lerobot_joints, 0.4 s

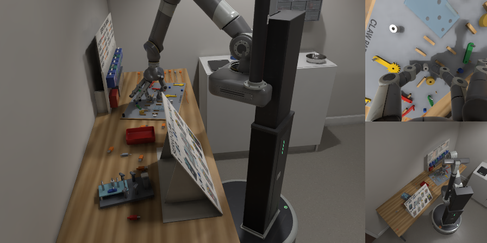R joints -8 41 -3 112 5 29 -76, 564 62 894, 3 6 -100, 46 89 7, 23, tips 0 -24 176, 30 122 160, 0 22 178, -30 125 157. Torso joints 850. Base. Camera -486 1220 1611, 52 -70 -50, -81 -58 -4
{"j1.pos": -7.9, "j2.pos": 40.9, "j3.pos": -3.2, "j4.pos": 112.1, "j5.pos": 4.9, "j6.pos": 29.4, "j7.pos": -75.7, "grip.pos": 15, "thumb_x.pos": 0.0, "thumb_y.pos": -24.4, "thumb_z.pos": 175.7, "index_x.pos": 30.3, "index_y.pos": 121.7, "index_z.pos": 159.7, "middle_x.pos": 0.0, "middle_y.pos": 22.1, "middle_z.pos": 177.9, "ring_x.pos": -30.3, "ring_y.pos": 124.6, "ring_z.pos": 157.1, "t1.pos": 850.0, "forward.pos": 0.0, "left.pos": 0.0, "turn_left.pos": 0.0}

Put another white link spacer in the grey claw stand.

{"j1.pos": -7.8, "j2.pos": 41.1, "j3.pos": -3.1, "j4.pos": 112.1, "j5.pos": 5.0, "j6.pos": 29.0, "j7.pos": -75.7, "grip.pos": 10, "thumb_x.pos": 0.0, "thumb_y.pos": -20.4, "thumb_z.pos": 175.6, "index_x.pos": 30.3, "index_y.pos": 125.0, "index_z.pos": 156.5, "middle_x.pos": 0.0, "middle_y.pos": 17.1, "middle_z.pos": 177.9, "ring_x.pos": -30.3, "ring_y.pos": 124.5, "ring_z.pos": 157.2, "t1.pos": 849.9, "forward.pos": 0.0, "left.pos": 0.0, "turn_left.pos": 0.0}
